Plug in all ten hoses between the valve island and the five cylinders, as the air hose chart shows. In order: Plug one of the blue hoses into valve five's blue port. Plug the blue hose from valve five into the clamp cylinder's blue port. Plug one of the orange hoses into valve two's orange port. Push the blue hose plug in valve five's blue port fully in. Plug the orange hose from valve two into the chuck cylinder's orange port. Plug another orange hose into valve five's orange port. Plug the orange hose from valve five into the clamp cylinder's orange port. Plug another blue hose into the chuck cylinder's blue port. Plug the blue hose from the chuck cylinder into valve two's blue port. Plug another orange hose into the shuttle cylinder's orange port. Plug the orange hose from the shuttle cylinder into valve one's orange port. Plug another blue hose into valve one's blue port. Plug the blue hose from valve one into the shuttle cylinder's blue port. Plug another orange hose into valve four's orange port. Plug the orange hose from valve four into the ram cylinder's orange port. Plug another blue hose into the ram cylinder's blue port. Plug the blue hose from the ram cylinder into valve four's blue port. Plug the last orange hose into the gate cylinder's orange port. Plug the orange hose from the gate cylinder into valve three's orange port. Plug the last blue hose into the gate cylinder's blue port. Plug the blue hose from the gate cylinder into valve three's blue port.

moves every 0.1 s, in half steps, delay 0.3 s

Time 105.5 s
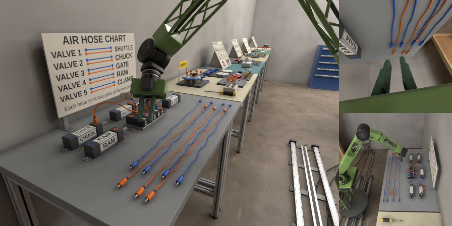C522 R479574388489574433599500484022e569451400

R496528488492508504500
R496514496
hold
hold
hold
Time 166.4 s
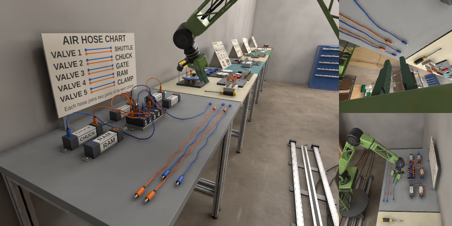C522 R545566496546585526449501586022e590444423

R522556528514466486500
R518552522514468490500
R510542516512474492500
R506528510508482496500
R502518504504490498500
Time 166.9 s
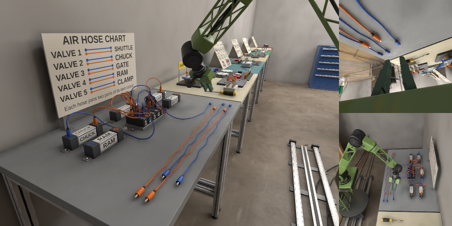C522 R552578504545576547427501568022e588447425

hold
R500504500
R500502500
hold
hold
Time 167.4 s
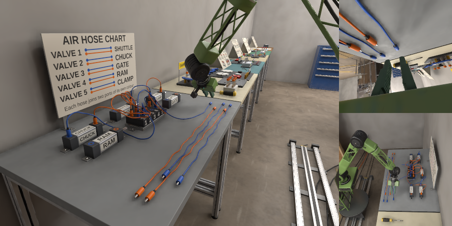C522 R553585507540571558418500557022e585449426

R508508514510494492500
R514520530520488486500
R513532536526484484500
R514532534528482484500
R508532526522486488500
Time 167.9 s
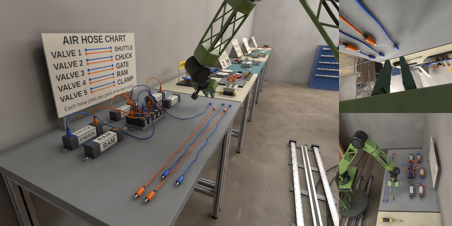C522 R554587510541565564415500553022e582452428

R504530518512492492500
R504522508506496496500
R502520502
R500512500
R500506500
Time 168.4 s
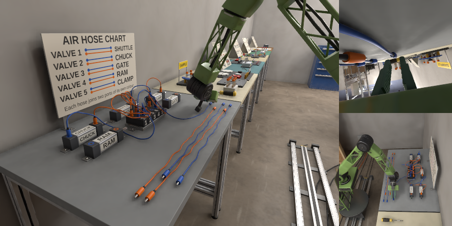C522 R557595516539550577410501545022e575460434

hold
hold
R500500500500500500478
hold
hold
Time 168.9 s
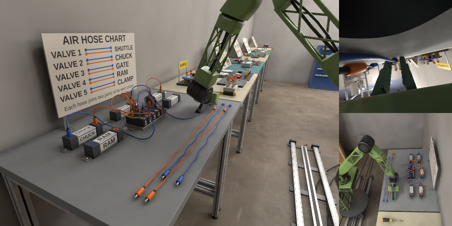C522 R557596516539550578410500544022e574462435

hold
hold
hold
hold
hold
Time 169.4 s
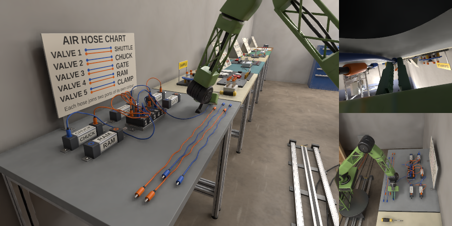C522 R557596516539550578410500544011e574462435

R498478498498502502500
R494452494494504504500
R484426486486508508500
R468416478478512512500
R454412465474516516500
R441418457472516518500
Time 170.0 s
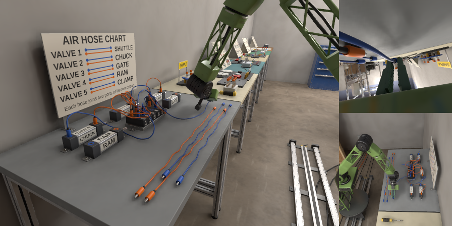C522 R556590515539553575411500546011e577458433

R431430453472516518500
R425436449474516518500
R417444445474516520500
R413450445474518520500
R411456443474518522500
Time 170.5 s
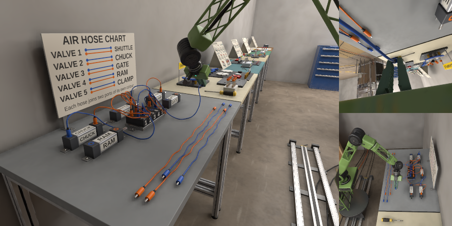C522 R539567503539576552419500559011e588445419

R407462441476516522500
R403466441476516524500
R401472443476518524500
R399476443476518526500
R397480441478518526500
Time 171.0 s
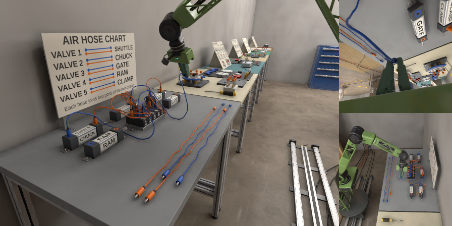C522 R515555487528592528429500571011e585445415

R395484443480518526500
R393488443480518528500
R391494444480518528500
R389500446480518530500
R387510450482518530500
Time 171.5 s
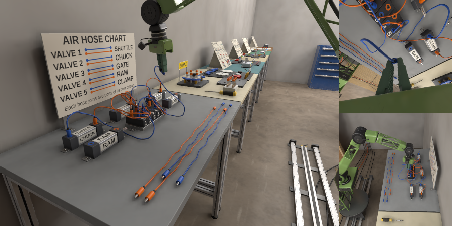C522 R487549472508599506442500581011e578449414

R389516454482516530500
R389534460484516530500
R394550469484518532500
R408566481486518532500
R426586495488518532500
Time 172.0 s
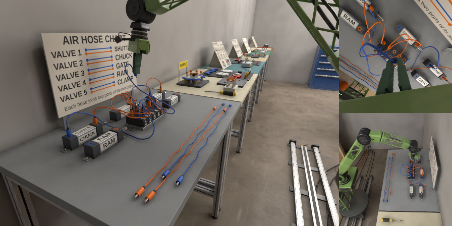C522 R460550460485598492453500588011e570454414

R448602503490516530500
R468604510490516526500
R484592510494510516500
R492572508
R498542502
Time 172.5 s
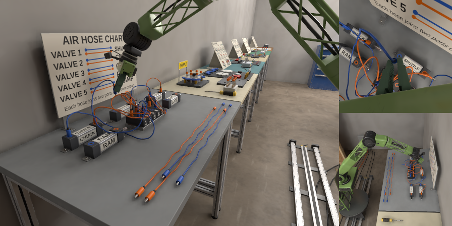C522 R439572456455588485468500595011e560465419

R500524500
hold
hold
hold
hold
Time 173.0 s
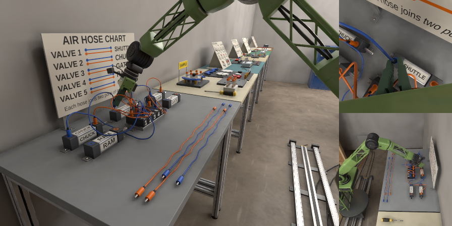C522 R438583457453587485469500595011e557469421

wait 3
R500504502
R500510502
R500512502
R500512500
R500514500
R500516500
hold
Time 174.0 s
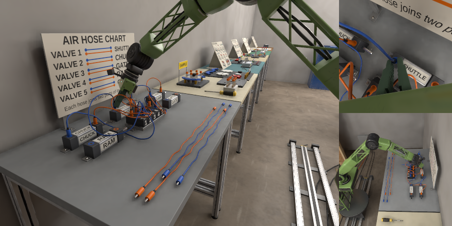C522 R438584458453587485469500595011e556469422

hold
hold
hold
R498516502
R498522502
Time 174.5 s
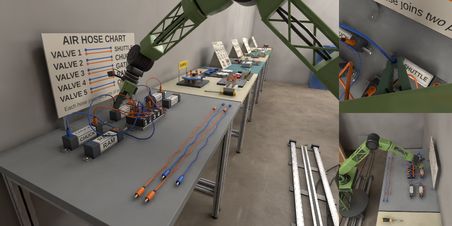C522 R438586457452586485469500595011e556470422

R498524502
R498524500
hold
hold
R500506502
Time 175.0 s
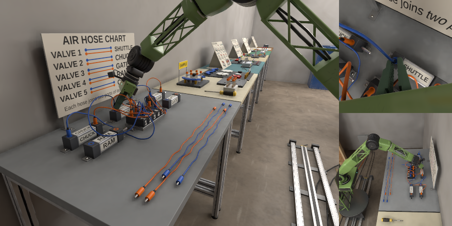C522 R438587457452586484469500595011e555471422

R500500502
R500498502
hold
hold
R500498502500500500510
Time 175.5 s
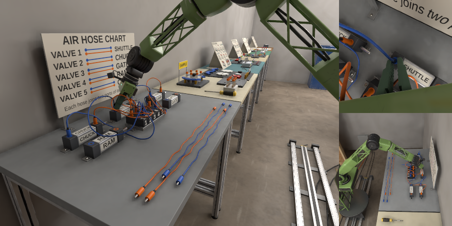C522 R438587457453587484469500595011e555471422

R500498502500500500508
hold
hold
R504496500
R508486502
R518466506
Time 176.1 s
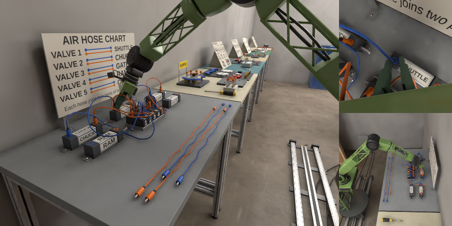C522 R438587458453587484469500595019e555471422

R526442508
R540422511502498496500
R554416513506492486500
R566418515508488476503
R576422517510486470500
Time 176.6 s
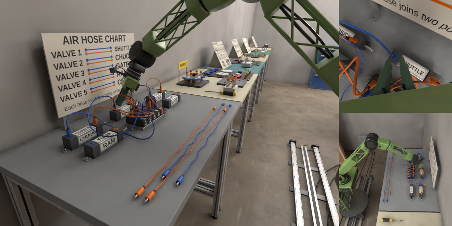C522 R443578459453587485469500595019e562464421

R588432517512486468500
R596440519514486468500
R604450517514484468500
R610462520514484468500
R614472518516484468500
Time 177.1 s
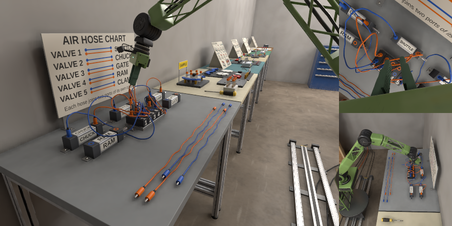C522 R462558463475596489459500591022e573453417

R616480518518484468500
R616494518518486468500
R618504520518486468500
R616512520520484468500
R614520520520484470500
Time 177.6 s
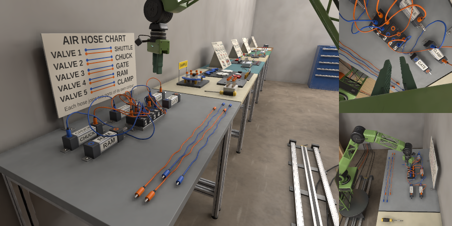C522 R492549468502600502446499584022e585444412

R610530522522484472500
R608538524522484472500
R602546523522486472500
R598552525522486474500
R590562527524484474500
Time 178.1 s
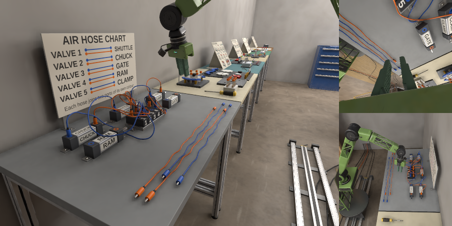C522 R519553473523595520436499577022e592439408

R582568529524484476500
R568578529524486476500
R560584531524486478500
R544582529522486480500
R530568522518490484500
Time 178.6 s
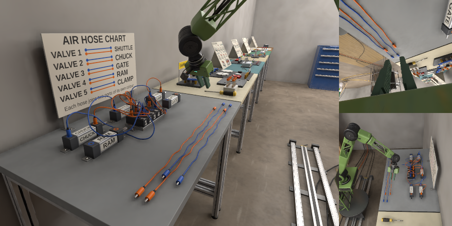C522 R545569481540580545425500566022e591440410

R518548512514494490500
R508528508508496494500
R504510504
R500504502
hold
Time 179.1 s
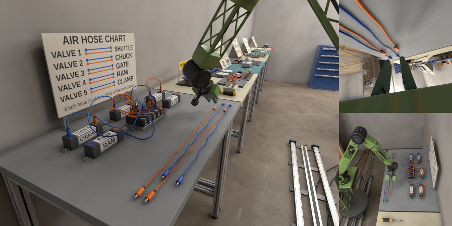C522 R554586486545565561419500559022e580448416

hold
hold
R506506514506494496495
R514512530514486492500
R517522538518484488500
R516524536520484488500
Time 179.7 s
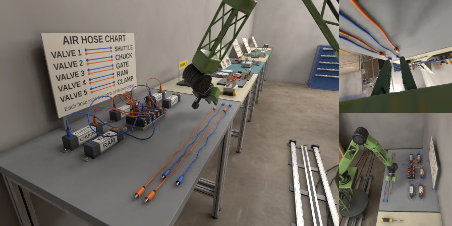C522 R554587487545565562419500559022e579449416

R510528526514488492500
R506526514508492496500
R502520506
R500518502
R502510500
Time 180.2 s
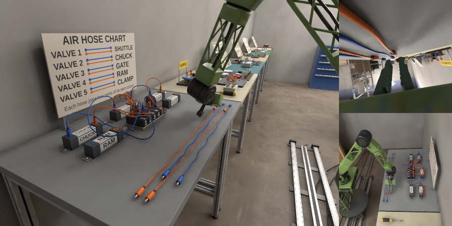C522 R558593496541551576412500548017e572456423

R500506500
hold
hold
R500498500500500500483
R500500500
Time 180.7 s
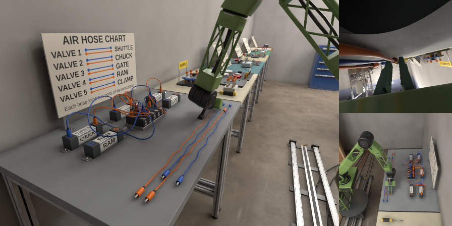C522 R558596496541550576412500547017e571458424

hold
hold
hold
hold
hold
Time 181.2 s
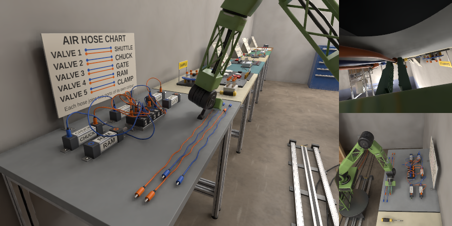C522 R558596496541550576412500547012e570458424

hold
R500478500498502500500
R498454498494506502500
R494426494488514508500
R484412494480520514500
R476402492476524516500
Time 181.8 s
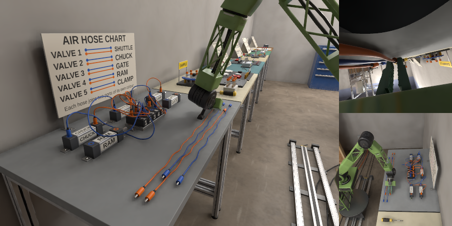C522 R558593496541551576412500548011e574455422

R470404490476524518500
R460410487478524518500
R452410485480526518500
R444416483480526520500
R440420481480524522500
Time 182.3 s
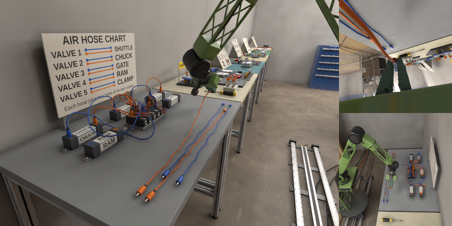C522 R552570494546569556423500564011e590441414

R434424479482524522500
R428430477484526522500
R424434475484526522500
R422436475484524524500
R418442475486524524500
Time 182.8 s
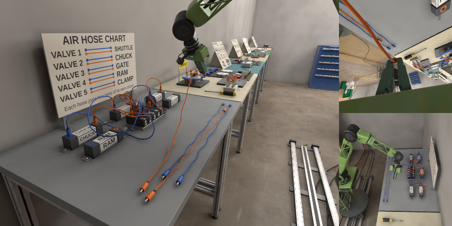C522 R538550489542584534438499578011e595438412

R414446473488526526500
R410452471488526526500
R408458469488526526500
R406466469490526528500
R402474467492526528500
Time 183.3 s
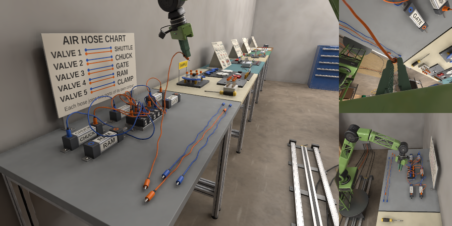C522 R514531481526596512459499591011e591440413

R400488465494524528500
R401508463494524528500
R412534465496526528500
R424560469498526530500
R444584475498526530500
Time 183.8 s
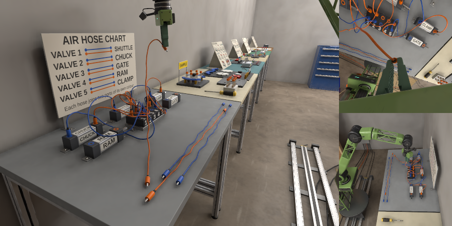C522 R491524473506600501479500598011e586443413

R464598484500526530500
R482604492502526530500
R490608496504526530500
R496606502504526528500
R498608504504526528500
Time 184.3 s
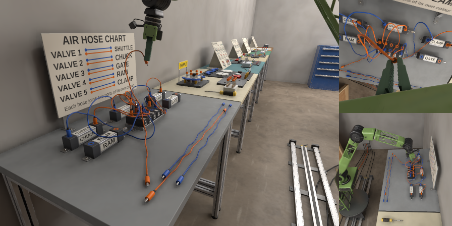C522 R473542466477597501504500600011e584444411

R500610506506524526500
R498606504506520522500
R496590504504512512500
R498566504
R500538502
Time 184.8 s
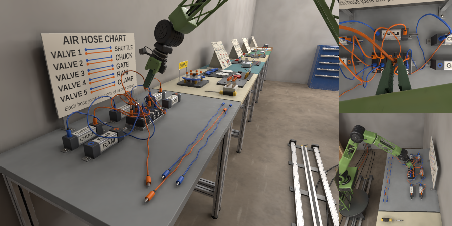C522 R471569466455588512526500597011e581446413

R500522500
hold
hold
hold
hold
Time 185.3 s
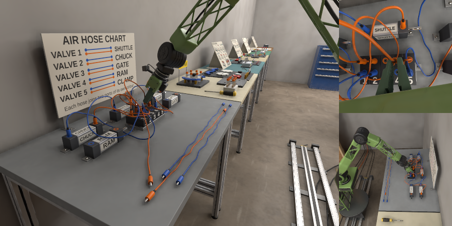C522 R471582466452587514529500596011e576450415

hold
hold
hold
hold
hold
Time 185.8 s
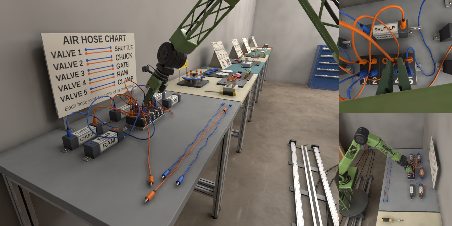C522 R471582466452587514529500596011e576450415

hold
hold
hold
R504506506
R508510512
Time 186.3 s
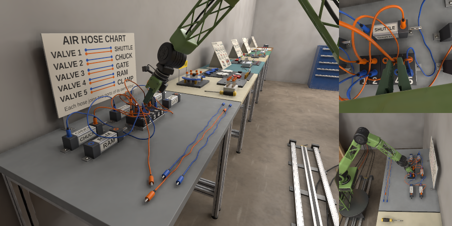C522 R471582466452587514529500596011e576450415

R506512510
R500508500
R490506490
R482502484
R480502482
R484506484
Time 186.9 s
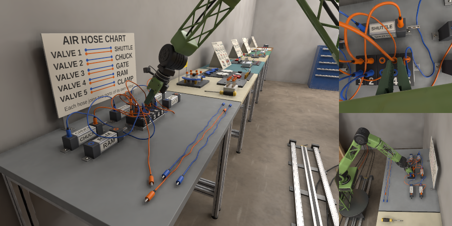C522 R471584468452587514529500596011e576451416

hold
R500498500
R510500510
R518498516
R516498512
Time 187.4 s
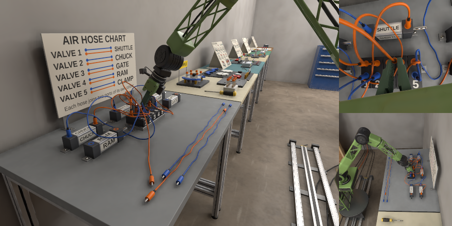C522 R468584464452587514529500596011e574452415

hold
hold
hold
hold
R506500506
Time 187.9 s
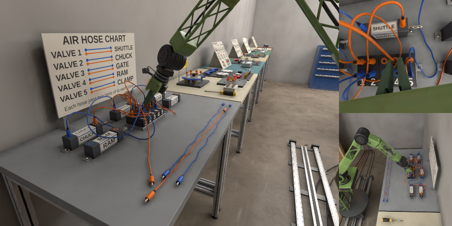C522 R470584467452587514529500596011e575451416

R512500510
R516498504
R516502496
R510504494
R502504496
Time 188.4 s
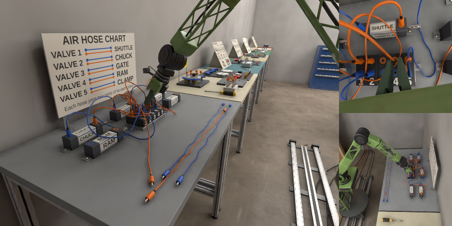C522 R471584468452586514529500596011e576451416

R486502500
R478500500
R482502498
hold
hold
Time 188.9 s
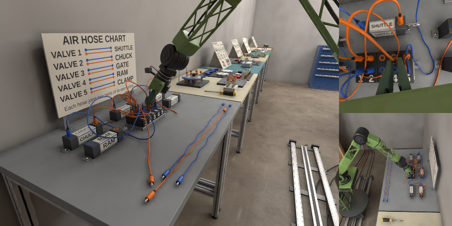C522 R473583467452586515529500596011e577450416

hold
hold
hold
hold
hold
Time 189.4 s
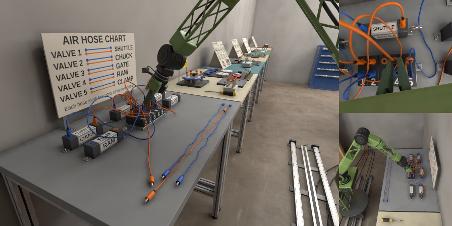C522 R470584467452587514529500596011e575451416

R500506500
R500512500
R498518500
R498522500
R498526500
R498526500
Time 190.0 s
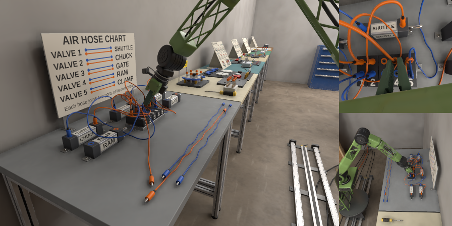C522 R470585467452587514529500596011e575451416

R498526500
R498518500500500498500
R500508500
R500500500
R500498500
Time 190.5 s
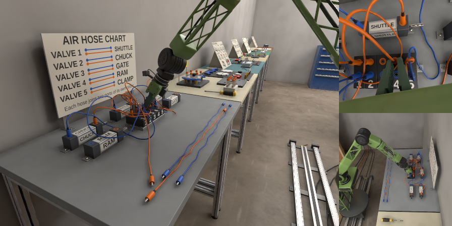C522 R470587467451586515529500596011e574452416

hold
hold
R500498500500500500510
R500498500500500500508
hold
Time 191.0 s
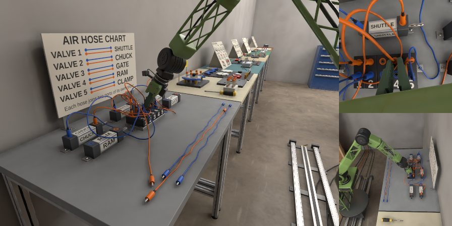C522 R470587467452587515529500596011e574452416

hold
R502496500
R508486498
R516466494
R526440490
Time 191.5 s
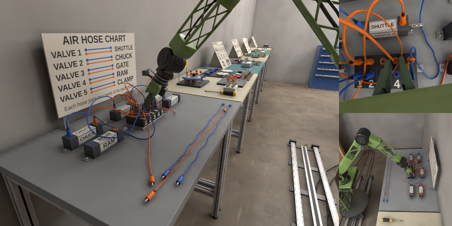C522 R470586467452587515529500596019e574452416

R528430484498502498500
R526438480496508490500
R522450478494512486500
R524446474494514482503
R529438462490518478500
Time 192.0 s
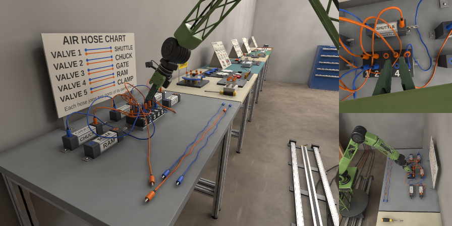C522 R475575465452587515530500595019e582445412

R527438446488520472500
R525440434486522472500
R521450424486522472500
R519460416484522472500
R513470408482522474500
